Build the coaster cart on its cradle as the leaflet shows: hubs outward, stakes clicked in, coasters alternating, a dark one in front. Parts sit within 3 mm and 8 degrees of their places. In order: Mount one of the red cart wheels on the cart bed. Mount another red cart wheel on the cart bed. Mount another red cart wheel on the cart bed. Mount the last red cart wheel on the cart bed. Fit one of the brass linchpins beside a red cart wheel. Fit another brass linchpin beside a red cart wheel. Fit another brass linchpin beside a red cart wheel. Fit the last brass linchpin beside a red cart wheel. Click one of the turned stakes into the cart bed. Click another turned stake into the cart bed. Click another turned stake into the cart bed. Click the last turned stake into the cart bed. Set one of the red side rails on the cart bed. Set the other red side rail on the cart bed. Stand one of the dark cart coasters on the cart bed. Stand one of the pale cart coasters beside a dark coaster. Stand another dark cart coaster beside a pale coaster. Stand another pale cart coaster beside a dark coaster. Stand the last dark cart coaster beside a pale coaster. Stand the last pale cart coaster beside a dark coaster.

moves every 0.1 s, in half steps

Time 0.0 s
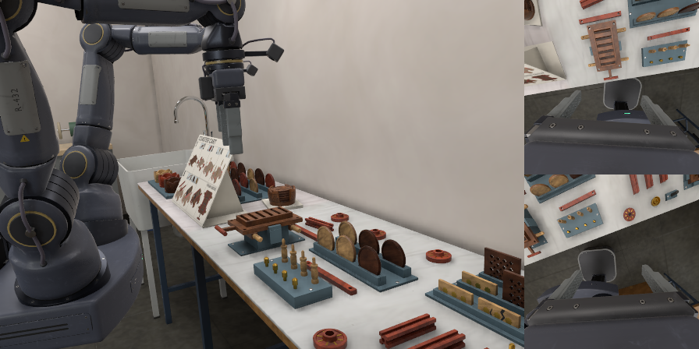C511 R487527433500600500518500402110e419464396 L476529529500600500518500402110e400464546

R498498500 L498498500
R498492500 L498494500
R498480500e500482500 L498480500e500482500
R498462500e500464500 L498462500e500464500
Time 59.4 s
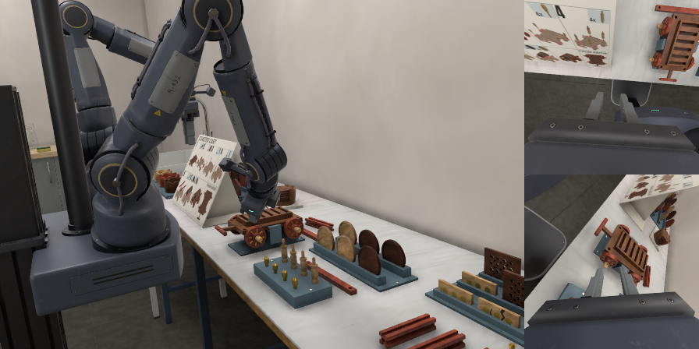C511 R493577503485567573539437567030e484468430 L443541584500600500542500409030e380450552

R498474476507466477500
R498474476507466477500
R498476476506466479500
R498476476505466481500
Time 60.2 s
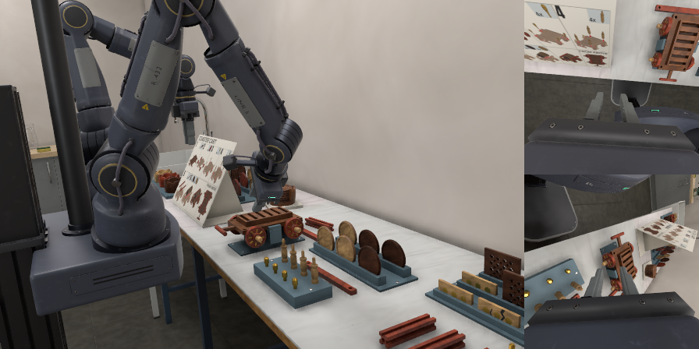C511 R493567493471569567484428567030e474462428 L443541584500600500542500409030e380450552

R499478474503464480500
R498478476503464480500
R498478476501464481500
R499478474501464481500
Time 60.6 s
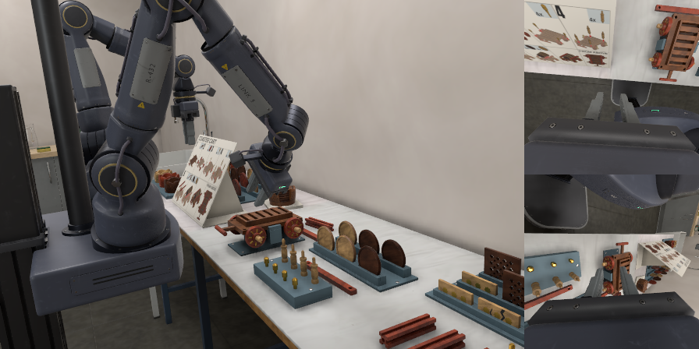C511 R493563488465572560458431559030e471460427 L443541584500600500542500409030e380450552

R499478474500464483500
R501478475500464483500
R500478477500464483500
R498480476500464483500
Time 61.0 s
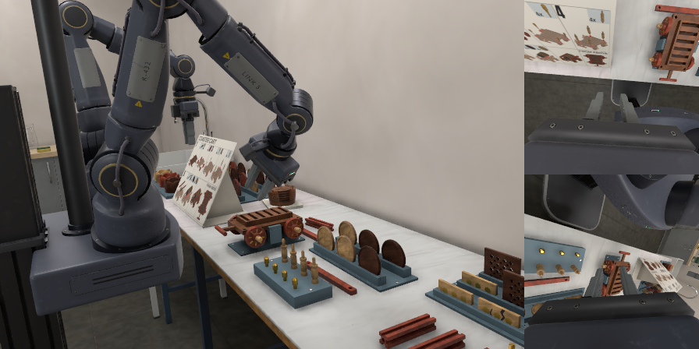C511 R494558483460577550436438545030e467459427 L443541584500600500542500409030e380450552

R499478474500462483500
R501478475500462483500
R501478475502464484500
R501480475500464483500
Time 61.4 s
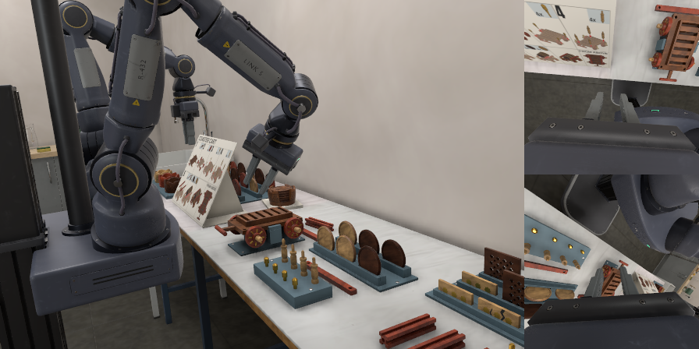C511 R494554478458582539420446525030e464457427 L443541584500600500542500409030e380450552

R502480473499462485500
R501480475499462487500
R504480474499462485500
R504482474499462485500
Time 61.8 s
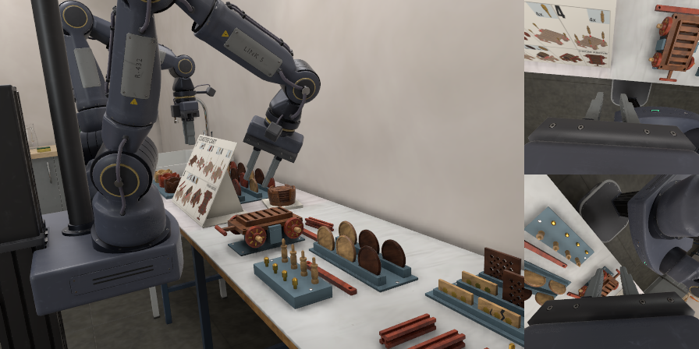C511 R495551473458586529411454505030e461456427 L443541584500600500542500409030e380450552

R504484474501462487500
R506482472501462487500
R508482473501462485500
R505484474499462487500
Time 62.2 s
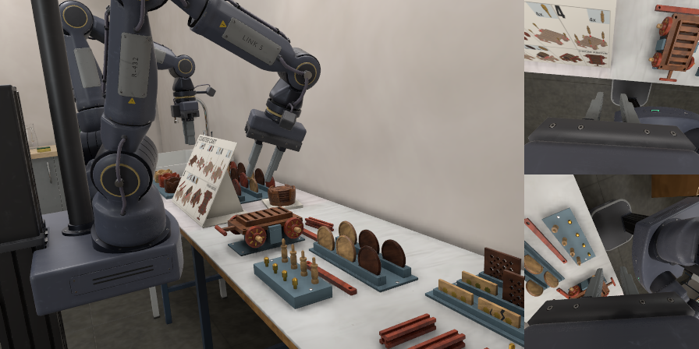C511 R496547467460590518409463481030e458455427 L443541584500600500542500409030e380450552

R506486472499462487500
R507488477500468489500
hold
R500496496501494498500
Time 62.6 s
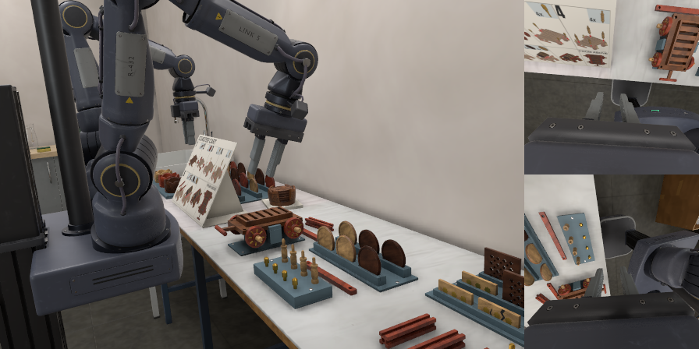C511 R498545463465593509414471458030e456455426 L443541584500600500542500409030e380450552

hold
hold
R502496490500486496500
R506490479501470492500
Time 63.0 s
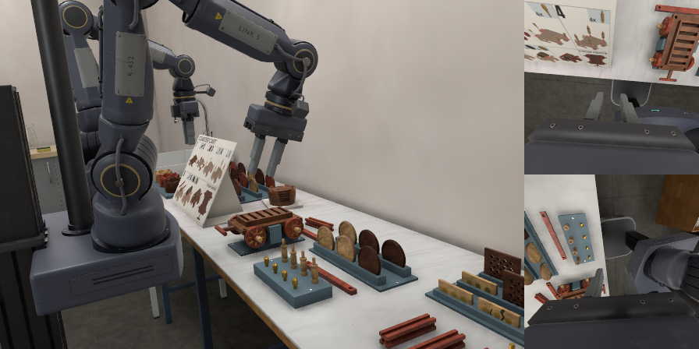C511 R498544462466594507415472455030e456455426 L443541584500600500542500409030e380450552

R510486474502462490500
R511488472501462487500
R512490475501460487500
R512490475502460490500
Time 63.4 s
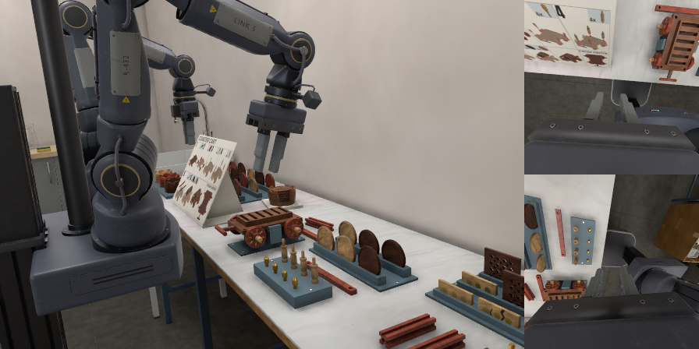C511 R501542456472596500429479433030e452454426 L443541584500600500542500409030e380450552

R512490475502460490500
R512490473502462490500
R512492475504462491500
R514492475504460491500
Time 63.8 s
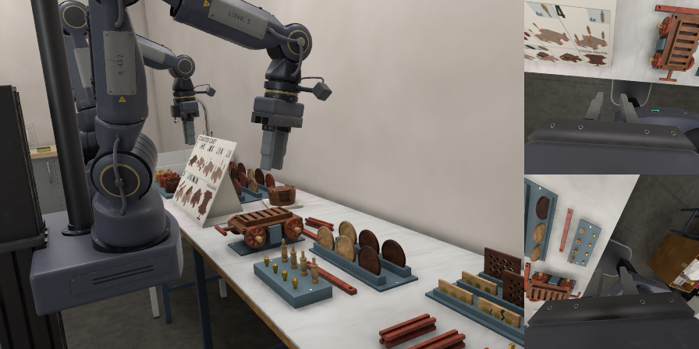C511 R504540451480598495449485416030e449454425 L443541584500600500542500409030e380450552

R512488479503460493500
R508484484503460493500
R501486498503460493500
R493488512505462491500
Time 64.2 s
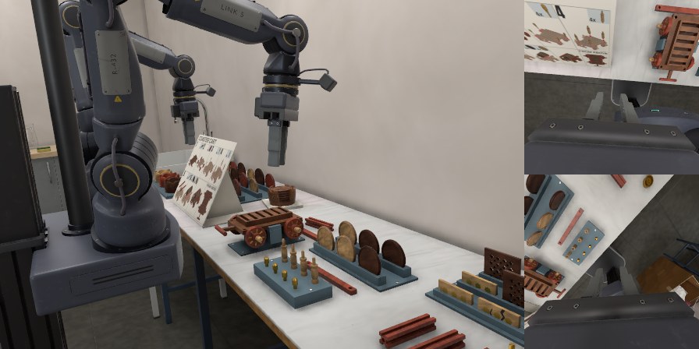C511 R506538448487599492474489404030e445453425 L443541584500600500542500409030e380450552

R488492521505460493500
R487494523505462493500
R486496525505460493500
R489496524507460494500
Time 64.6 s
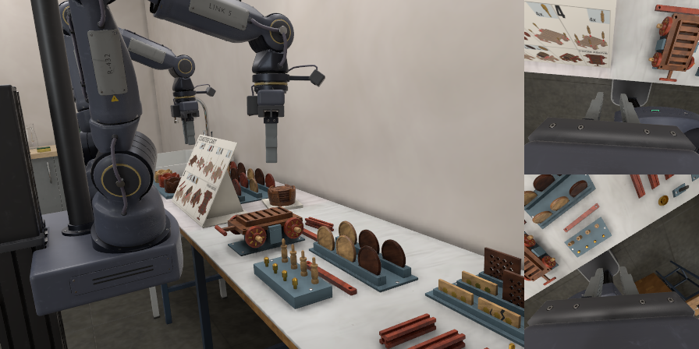C511 R504537453494600493502493400030e441453424 L443541584500600500542500409030e380450552

R489496524508460497500
R487498523508462497500
R487498523508462497500
R486500525508462497500
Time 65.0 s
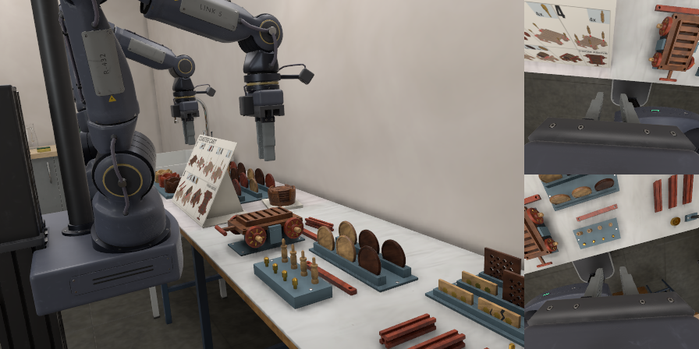C511 R502536458499600497530498404030e437453423 L443541584500600500542500409030e380450552

R488508527505462498500
R488520532503464497500
R491534529503464499500
R495542526500462500500
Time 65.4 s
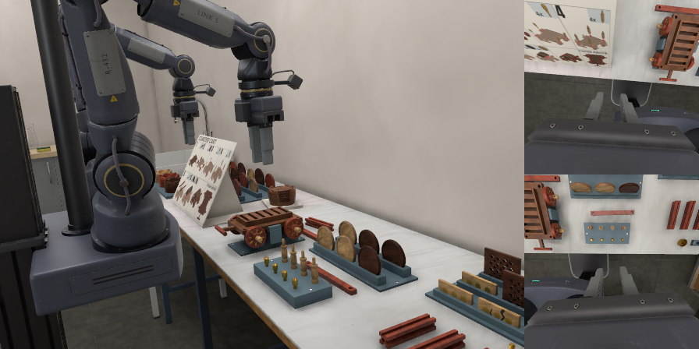C511 R500540464500600500554500416030e439453423 L443541584500600500542500409030e380450552

R496546522500460500500
R496546522500460500500
R496546522500460500500
R495546524500460500500
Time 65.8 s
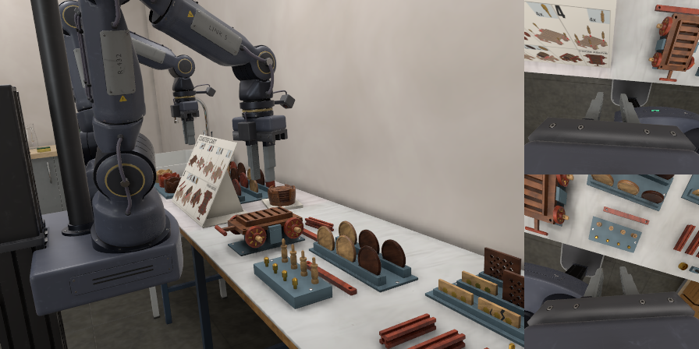C511 R499550469500600500576500435030e447453425 L443541584500600500542500409030e380450552

R495546524500460500500
R496544522500460500500
R498546523500460500500
R496546522501460498500e550512508
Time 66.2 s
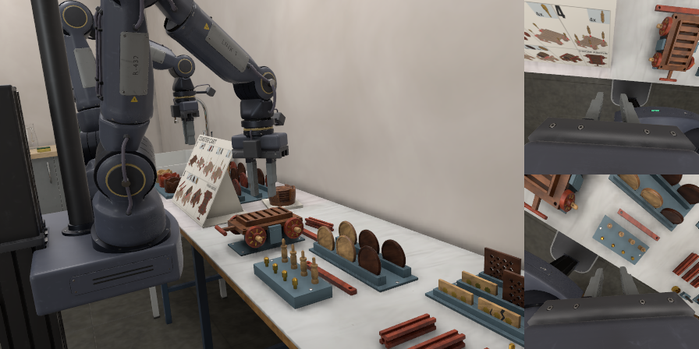C511 R499560473500600499591500459030e456454428 L443541584500600500542500409030e380450552

R495546524503460499500e552514509
R496546522502460501500
R496546522500458500500
R496546522500460500500
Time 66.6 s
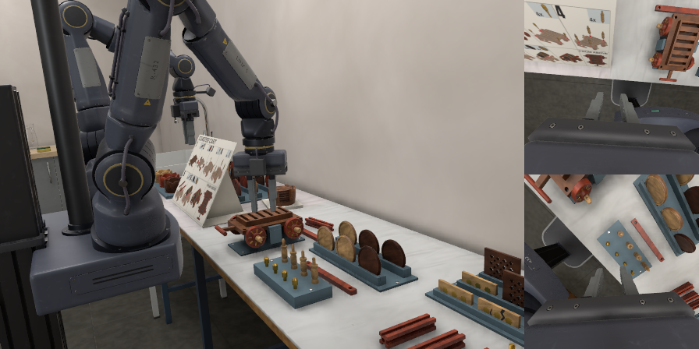C511 R498570478500600500599500487030e467458430 L443541584500600500542500409030e380449552

R496546522501460498500
R497548520500460500500
R496546518500460500500
R496548516500460500500
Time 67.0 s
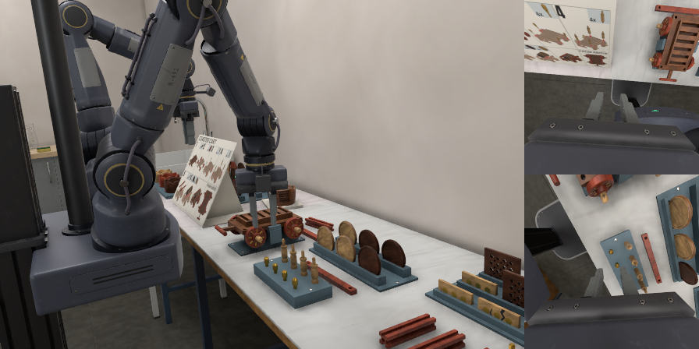C511 R498580483500600500599500515030e478462435 L443541584500600500542500409030e380449552

R497548514501460498500
R498552512501460498500
R497554507500472500500
R496556505500486500500
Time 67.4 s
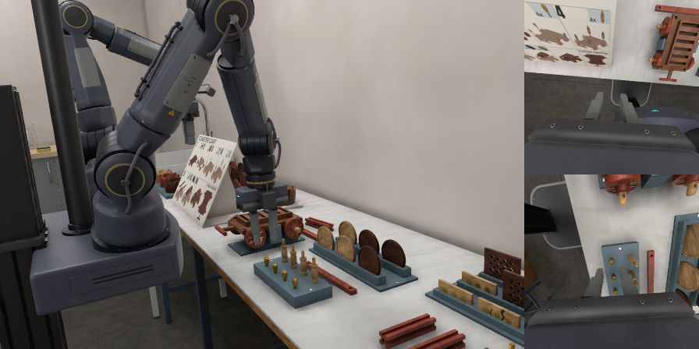C511 R498591485500600500592500540030e488468440 L443541584500600500542500409030e380449552

R497536501
hold
hold
hold
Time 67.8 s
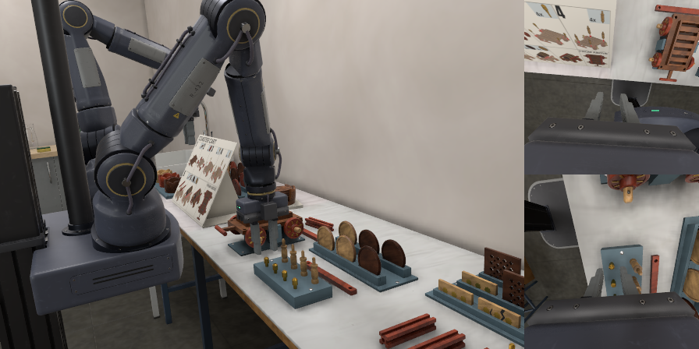C511 R497595485500600500591500542030e492471443 L443541584500600500542500409030e380449552

R500518500500498500496
R499534502
R497538501
R498530499
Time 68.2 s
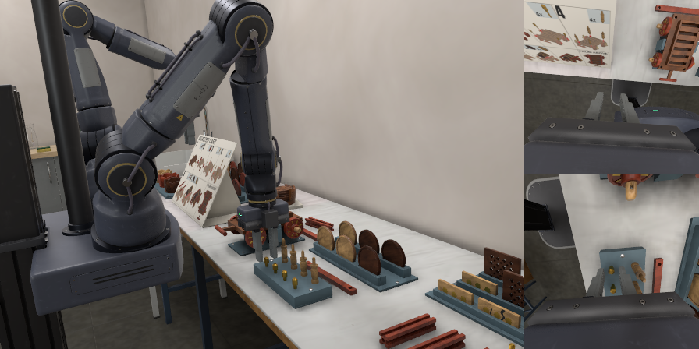C511 R497601486500600500590500543026e495474447 L443541584500600500542500409030e380449552

R498516499
R498504499
hold
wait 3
R498498499500500500474
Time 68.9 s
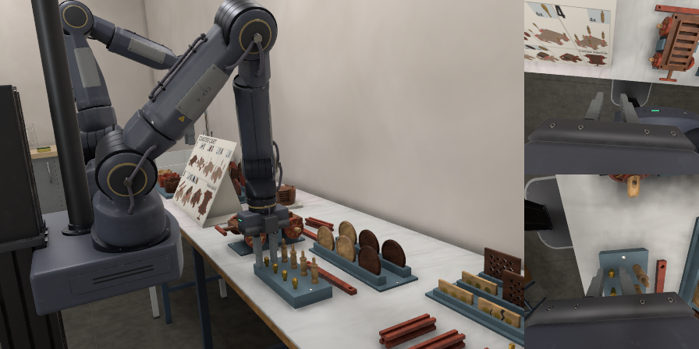C511 R497603486500600500590500543026e496475449 L443541584500600500542500409030e380449552

hold
hold
hold
hold
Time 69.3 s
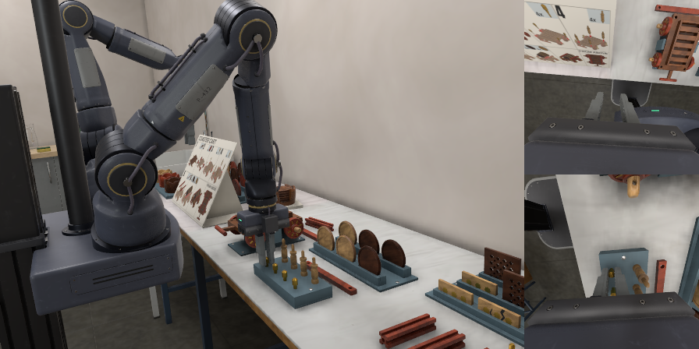C511 R497603486500600500590500543011e496475448 L443541584500600500542500409030e380449552

hold
R498488499
R498468499
R497446501
R499430502
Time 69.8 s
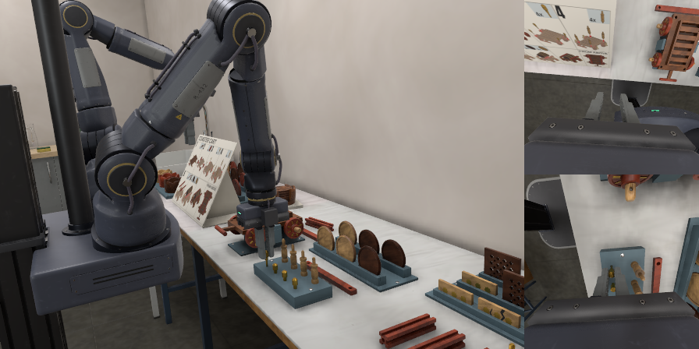C511 R497597486500600500591500542010e493472445 L443541584500600500542500409030e380449552

R496430522
R490438554
R486448582
R485460597
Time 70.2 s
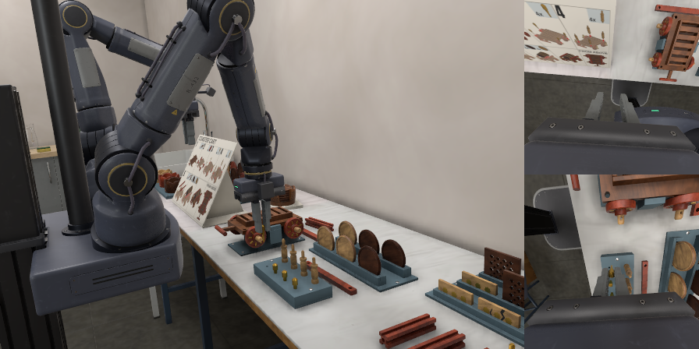C511 R496584495500600500590500543010e487467444 L443541584500600500542500409030e380449552

R484478599
R484498599
R487520579
R492536544e527530549
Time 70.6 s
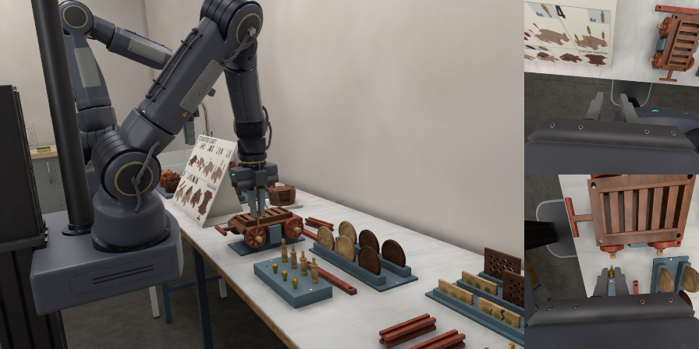C511 R493583514500600499590501543010e491470458 L443541584500600500542500409030e380449552

R497536514
R497520501
R499504497
hold
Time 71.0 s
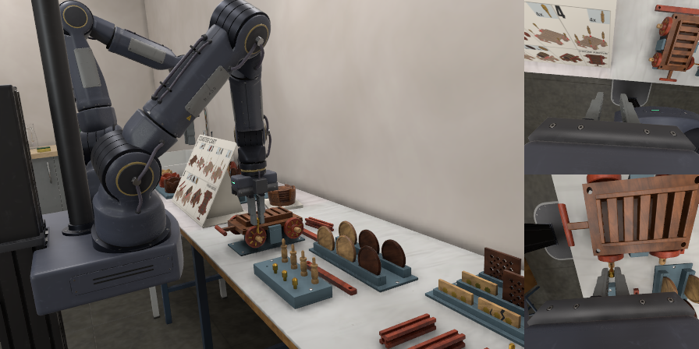C511 R493588516500600500590500543010e494473462 L443541584500600500542500409030e380450552

hold
hold
R498502499
R497506501
R497508501
